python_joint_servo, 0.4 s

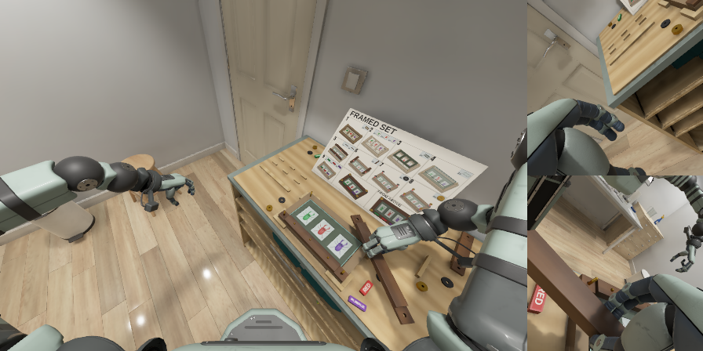R joints 138 18 -51 118 -69 -46 -109, 309 -309 950, -1 14 -99, -8 99 14, 25, tips 13 20 104, 20 57 105, 6 58 105, -9 35 47. L joints 138 66 41 116 42 -7 -75, 479 267 972, 0 -1 -100, -81 58 0, 43, tips 12 -11 105, 20 -67 106, 5 -67 105, -9 -34 55. Torso joints 717. Base. Head 0 47. Camera 133 1 1450, 68 0 -73, 0 -100 0
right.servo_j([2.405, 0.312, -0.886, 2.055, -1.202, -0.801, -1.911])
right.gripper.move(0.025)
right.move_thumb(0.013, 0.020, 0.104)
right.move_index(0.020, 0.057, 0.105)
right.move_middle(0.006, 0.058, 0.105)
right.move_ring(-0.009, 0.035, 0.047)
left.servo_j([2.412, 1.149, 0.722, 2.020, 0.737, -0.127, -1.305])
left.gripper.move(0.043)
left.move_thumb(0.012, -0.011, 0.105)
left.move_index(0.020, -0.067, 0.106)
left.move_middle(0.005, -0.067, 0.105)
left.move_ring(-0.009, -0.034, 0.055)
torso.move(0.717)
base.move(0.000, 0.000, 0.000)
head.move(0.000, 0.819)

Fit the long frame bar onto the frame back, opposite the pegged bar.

right.servo_j([2.260, 0.326, -0.430, 1.626, -1.175, -1.013, -1.690])
right.gripper.move(0.010)
right.move_thumb(0.015, 0.044, 0.096)
right.move_index(0.019, 0.045, 0.102)
right.move_middle(0.005, 0.045, 0.101)
right.move_ring(-0.009, 0.035, 0.048)
left.servo_j([2.412, 1.145, 0.721, 2.016, 0.742, -0.125, -1.299])
left.move_thumb(0.013, -0.011, 0.105)
left.move_index(0.020, -0.068, 0.105)
left.move_ring(-0.009, -0.034, 0.054)
base.move(0.000, 0.000, 0.001)
